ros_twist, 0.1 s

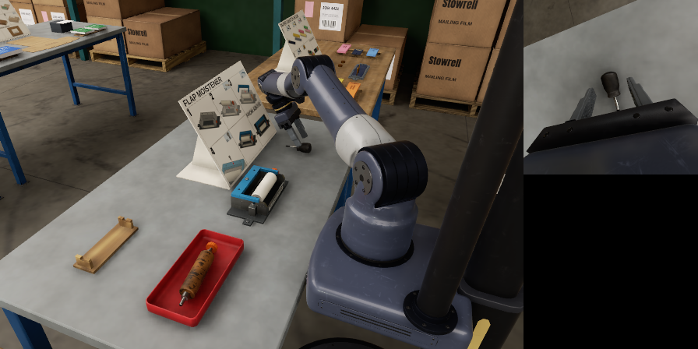R 384 -507 49, -54 -1 -84, 0 100 -1, 60. Base. Camera 47 678 684, 32 -78 -54, -92 -38 1

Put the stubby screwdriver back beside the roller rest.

twist: {linear: {x: -0.044, y: -0.008, z: -0.087}, angular: {x: 0.00, y: 0.00, z: 0.00}}
gripper: {position: 0.060}
cmd_vel: {linear: {x: 0.000, y: 0.000}, angular: {z: 0.00}}
